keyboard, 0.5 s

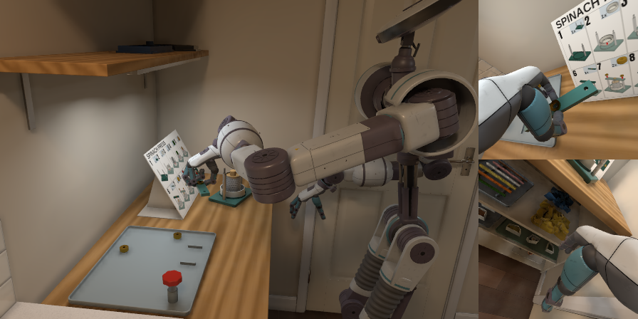R 359 803 1594, 10 99 5, -97 9 23, 119, tips 21 -14 152, 30 130 154, 6 130 155. L -132 537 1285, 0 100 -1, 96 0 29, 13, tips 24 -34 133, 26 -81 135, 8 -56 79. Base. Camera 1555, 1 31 95, 100 -3 0

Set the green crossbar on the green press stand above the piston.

L> d59 r27 w127 e20 j1 x13
